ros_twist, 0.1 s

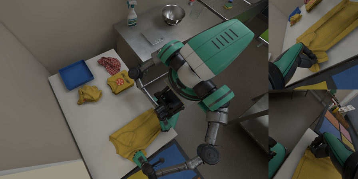R 264 161 841, 0 3 -100, -5 100 3, 0, tips 16 46 121, 21 58 125, 4 55 124, -12 52 122, -28 53 109. L 551 229 857, -2 3 -100, -5 100 3, 0, tips 14 -40 125, 21 -50 126, 5 -51 125, -12 -47 122, -27 -49 109. Base. Camera 619 155 1916, -28 -34 -90, -83 55 5

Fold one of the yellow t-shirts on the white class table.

right_twist: {linear: {x: -0.002, y: 0.000, z: 0.036}, angular: {x: 0.20, y: -0.01, z: 0.00}}
right_gripper: {position: 0.000}
right_thumb: {thumb_x: 0.000, thumb_y: 0.000, thumb_z: 0.000}
right_index: {index_x: 0.000, index_y: 0.000, index_z: 0.000}
right_middle: {middle_x: 0.000, middle_y: -0.015, middle_z: -0.006}
right_ring: {ring_x: 0.000, ring_y: 0.000, ring_z: 0.000}
right_little: {little_x: 0.000, little_y: 0.000, little_z: 0.000}
left_twist: {linear: {x: 0.000, y: -0.031, z: 0.096}, angular: {x: 0.12, y: 0.00, z: 0.00}}
left_gripper: {position: 0.000}
left_thumb: {thumb_x: 0.000, thumb_y: 0.000, thumb_z: 0.000}
left_index: {index_x: 0.000, index_y: 0.000, index_z: 0.000}
left_middle: {middle_x: 0.000, middle_y: 0.000, middle_z: 0.000}
left_ring: {ring_x: 0.000, ring_y: 0.000, ring_z: 0.000}
left_little: {little_x: 0.000, little_y: 0.000, little_z: 0.000}
cmd_vel: {linear: {x: 0.000, y: 0.000}, angular: {z: 0.00}}
